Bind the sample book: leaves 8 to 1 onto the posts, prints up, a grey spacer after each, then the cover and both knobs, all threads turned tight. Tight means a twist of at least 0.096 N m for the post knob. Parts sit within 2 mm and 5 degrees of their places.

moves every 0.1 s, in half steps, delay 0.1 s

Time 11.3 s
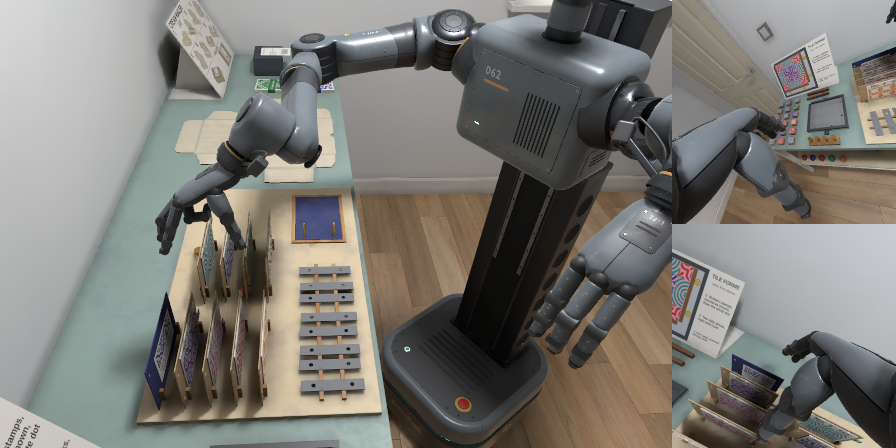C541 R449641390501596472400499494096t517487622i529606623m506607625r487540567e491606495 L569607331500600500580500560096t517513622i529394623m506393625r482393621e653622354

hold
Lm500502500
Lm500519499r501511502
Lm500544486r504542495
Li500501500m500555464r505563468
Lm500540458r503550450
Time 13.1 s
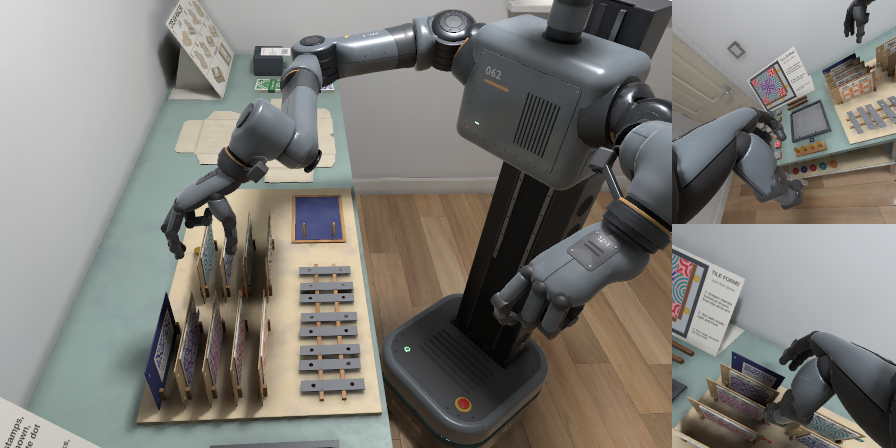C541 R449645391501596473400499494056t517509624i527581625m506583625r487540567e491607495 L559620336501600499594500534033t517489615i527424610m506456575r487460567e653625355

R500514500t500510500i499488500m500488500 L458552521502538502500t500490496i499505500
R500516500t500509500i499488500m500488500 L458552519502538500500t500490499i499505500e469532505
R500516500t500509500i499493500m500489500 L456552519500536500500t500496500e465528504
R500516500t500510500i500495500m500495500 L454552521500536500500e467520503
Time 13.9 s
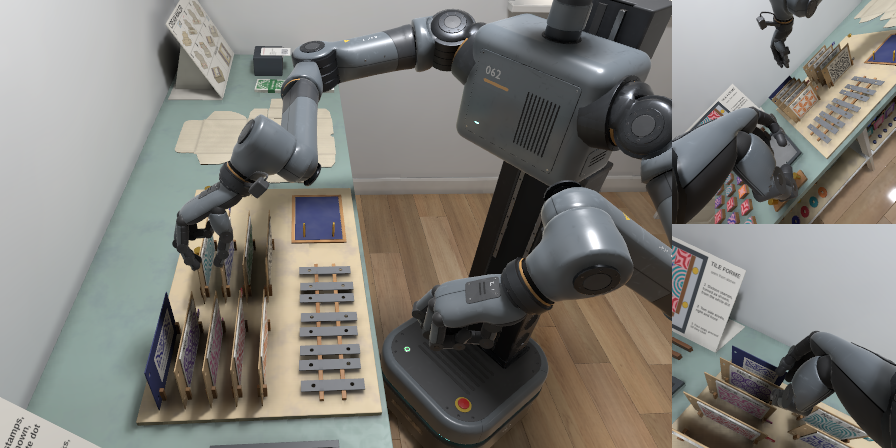C541 R449651391501596473400499494018t517528623i525562624m506563624r487540566e492610495 L539642346500600499597500476014t517475608i526433609m506456575r487460567e639634356

R500516500t500505499i500498499m500498499r500500498 L456552521500536500500t500498500i500500501m500501500r500500501
R500514500t500502500i500501500m500499500r500499500 L456550521502538500500t500498500i500501500r500500499
R500514500i500499500m500499500 L456550521502538502500i500499500m500500501r500500501
R500514500t500504499i500498500m500498499r500500499 L456550519500536502500i500499500
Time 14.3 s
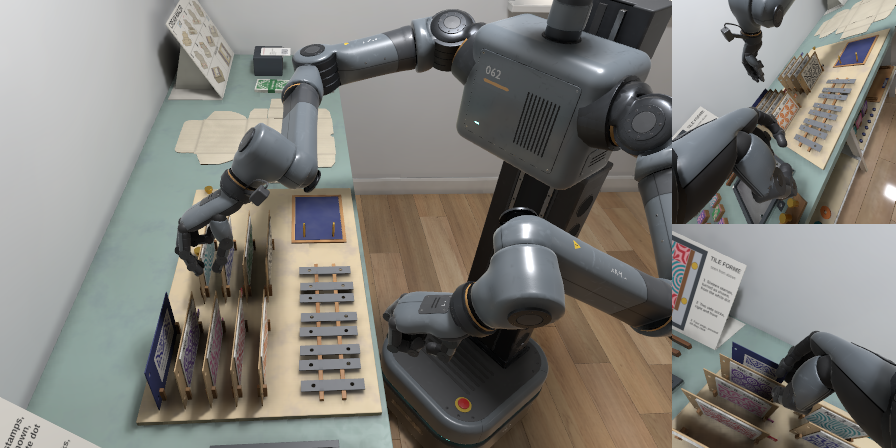C541 R449655390501596473400499494013t517532623i525561624m506561624r487540566e492612495 L530654351500600500586500449012t517474607i526435609m506457575r487460566e629636356

R500514500t500500501i500501500m500501500r500501501 L456550519500536502500
R500514502500502500500 L456550521500538500500
R500518502 L456552521500538500500
R500522500t500499500 L456552523500536502500
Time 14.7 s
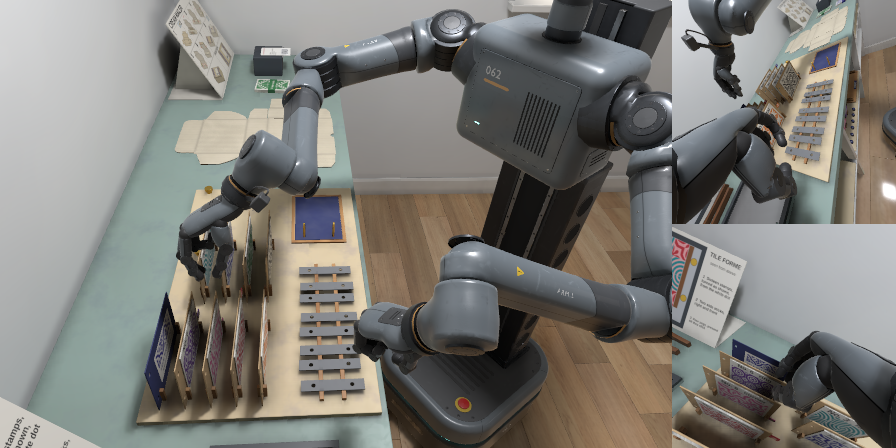C541 R449659391501596472400499494014t517532624i525562624m506562624r487541567e492613495 L519667356500600500565500424013t517474607i526434609m506456575r487460567e616636358

R500534500e502508498 L456550521500536502500
R500548500e504514499 L456550521500536502500
R500548500e505518497 L456556521500536502500
R500538500 L456566523500536500500
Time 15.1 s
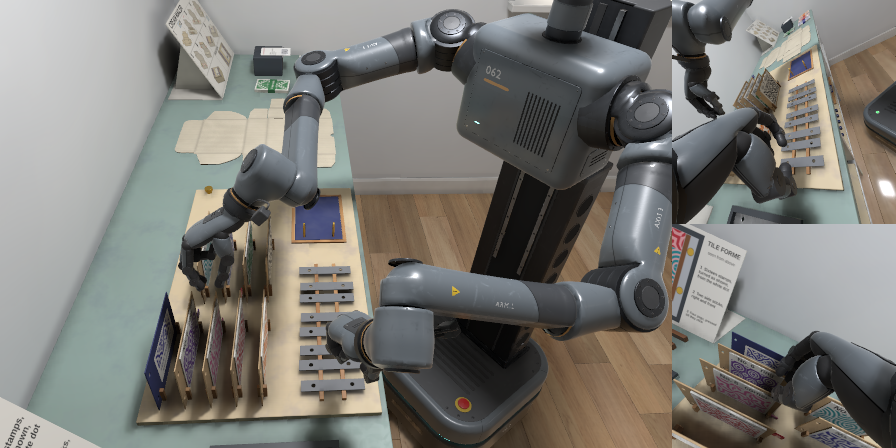C541 R449667390501596473400499494015t517531624i525562624m506562624r487541567e493616494 L510677360500600500545500411013t517474607i526434609m506456575r487460567e600634363

R500520500 L462574520500532500500
R500508500 L471580514498524502500
L485566508498514502500
L495540503
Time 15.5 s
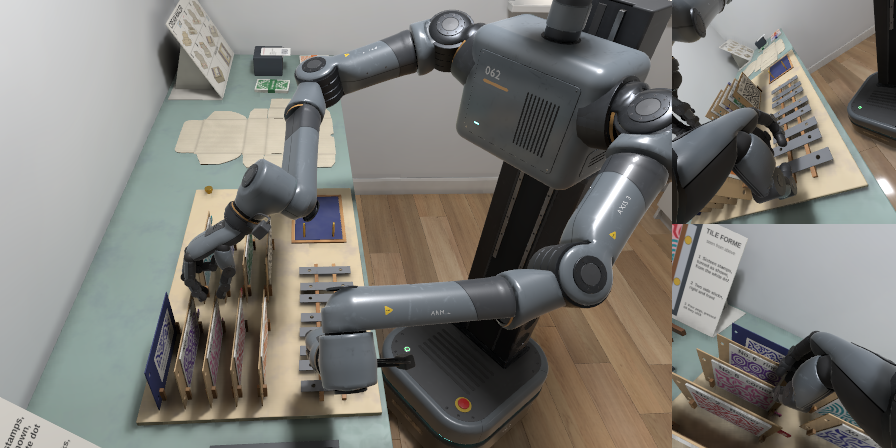C541 R449671391501596473400499494015t517531624i525562624m506562624r487541567e494618494 L503694364500600500524500403013t517474607i526434609m506456575r487460567e585631372

L500518500
hold
hold
R502500500
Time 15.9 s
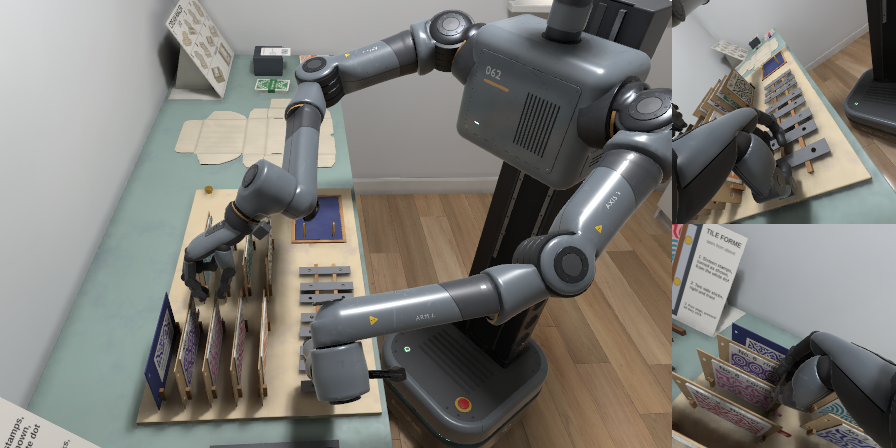C541 R449671390501596473400499494015t517531624i525562624m506562624r487541567e494618494 L503697364500600500523500403013t517474607i526434609m506456575r487460567e584631373

R502504500
R504512499
R504524499
R502532500t500503500i500499500m500498500
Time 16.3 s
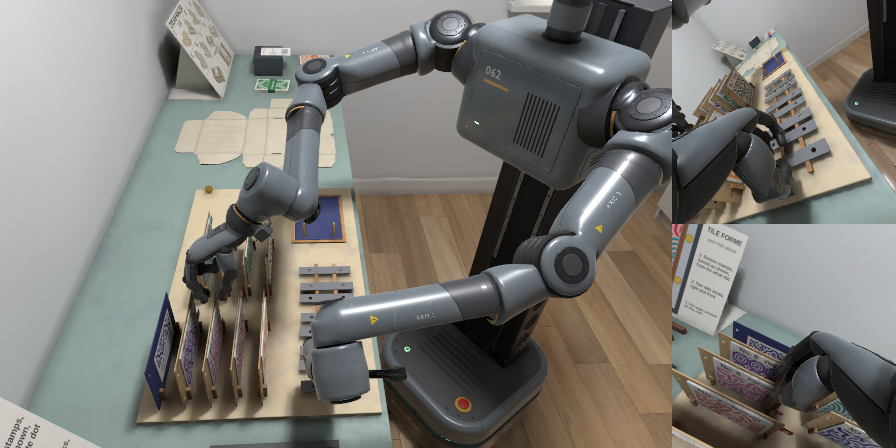C541 R449674390501596473400499494015t517531624i525562624m506562624r487541567e494619494 L503697364500600499524500403013t517474607i526434609m506456575r487460567e584631373

R500530500t500505500i500496500m500496500
R500520500t500505500m500496500 L500500500
Rt500505500i500496500m500496500
Rt500505500i500496500m500496500
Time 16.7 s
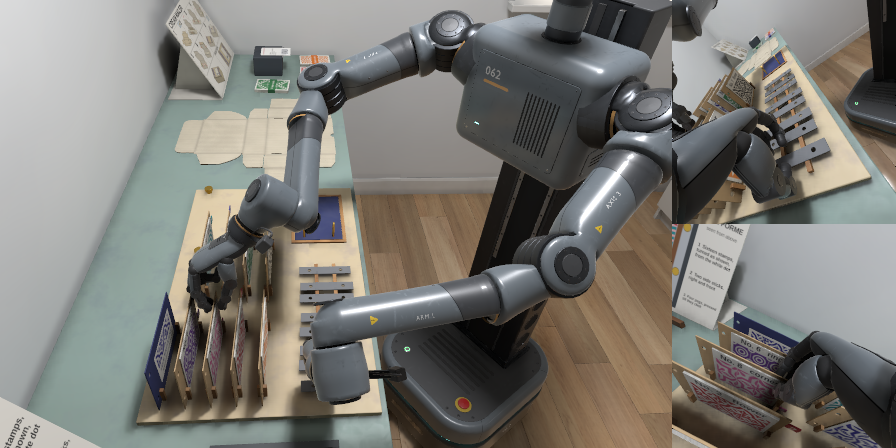C541 R449678390501596473400499494004t517537624i524558624m506557624r487541567e495621493 L503697364500600500524500403013t517474607i526434609m506456575r487460567e584631373

Rt500505500i500496500m500495500
Rt500500499i500496500m500501500
Rt500506498i500498499m500498499
Rt502517493i500494497m500493496r500500498
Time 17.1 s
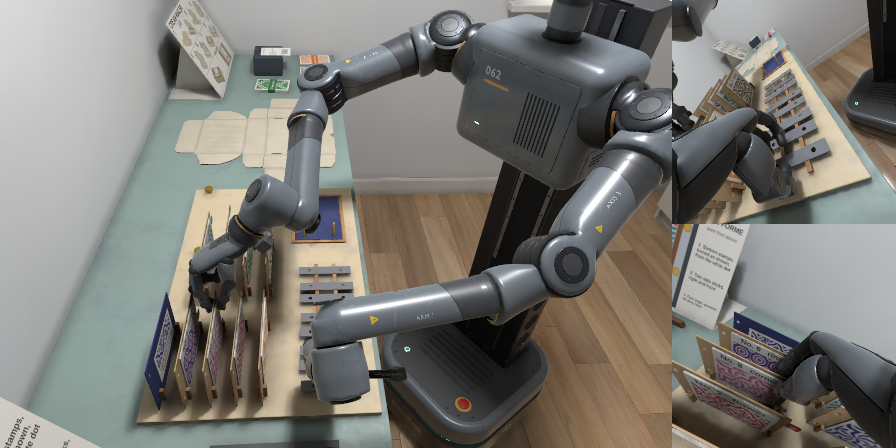C541 R449678390501596473400499494002t517538624i524556625m506557625r487541567e495621493 L502697364500600499524500403013t517474607i526434609m506456575r487460567e584631373

R500494500t503527489i499489495m500488494r500500497
R502480500t504528487i499487494m500487493
R502448500r500500497
R500418500t504526488r500500497e487460506
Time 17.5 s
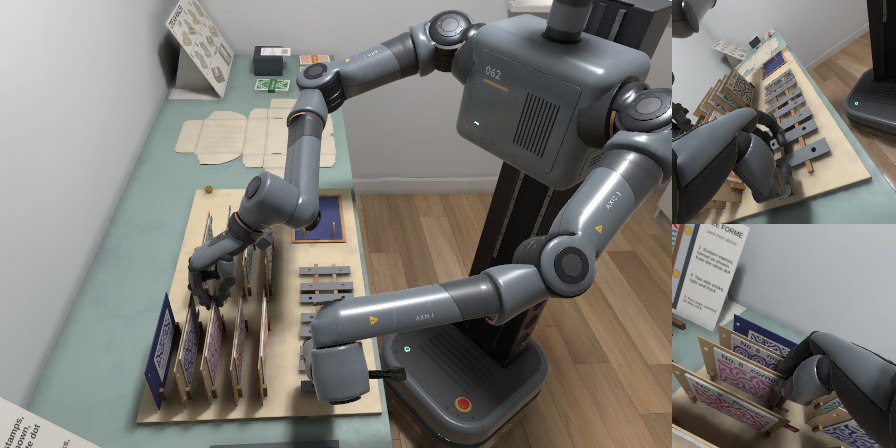C541 R449670390501596472400499494000t516541623i524556624m506556624r487541563e494619494 L502697364500600500524500403013t517474607i526434609m506456575r487460567e584631373

R500402500r500500497e485450504
R502398500r500500497
R502408502
R500426502502500500500r500501497
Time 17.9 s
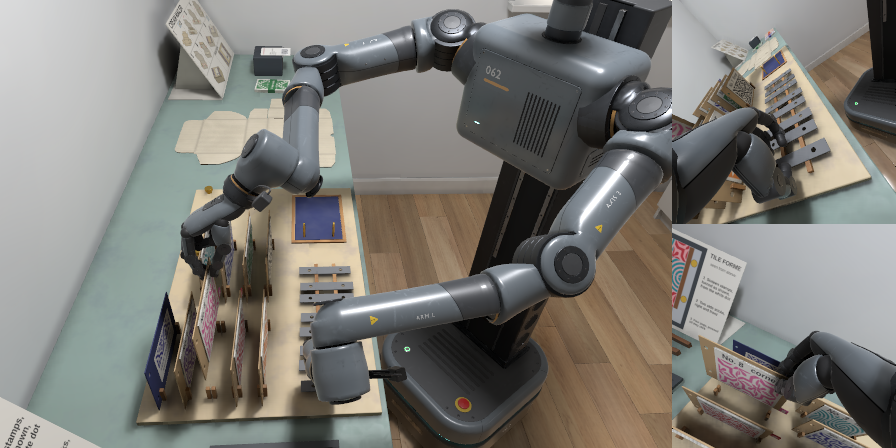C541 R450650390501596473400499494000t516541623i524556624m506556624r487541560e492610495 L503697364500600500524500403013t517474607i526434609m506456575r487460567e584631373

R500458500
R500484498
Rr500501498
hold
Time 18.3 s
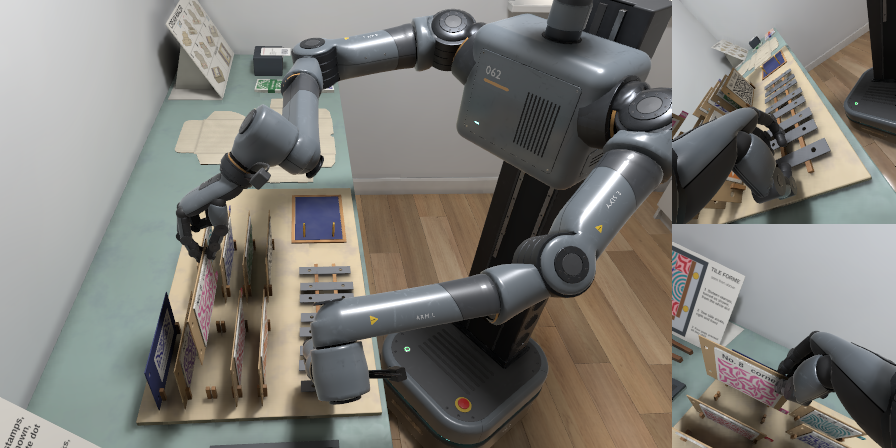C541 R449646390501596473400499494000t516541623i524556624m506556624r486542556e491608495 L502697364500600500524500403013t517474607i526434609m506456575r487460567e584631373

hold
R500492500
R501482504500500498500
R505470521502500488500
R511464544504502478500
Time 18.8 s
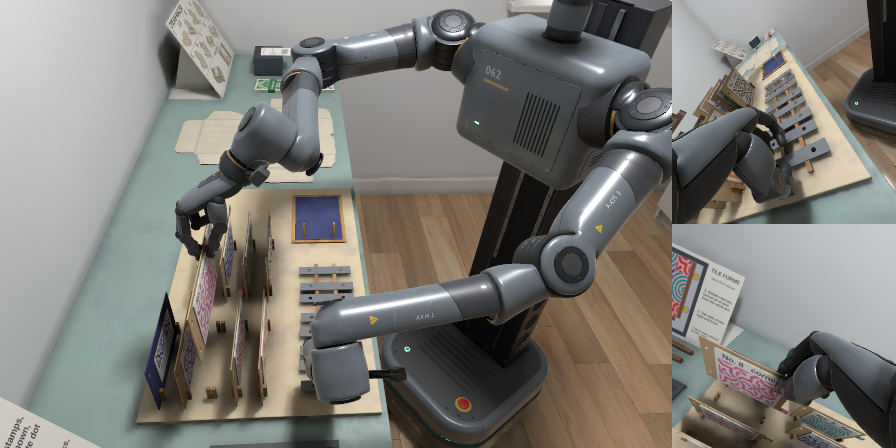C541 R450644391502596474400501494000t516541623i524556624m506556624r486543556e491606496 L502697364500600500524500403013t517474607i526434609m506456575r487460567e584631373

R516472574505504470500e493476556
R523488595506504466500
R525498604506504464500
R525500606506504463500
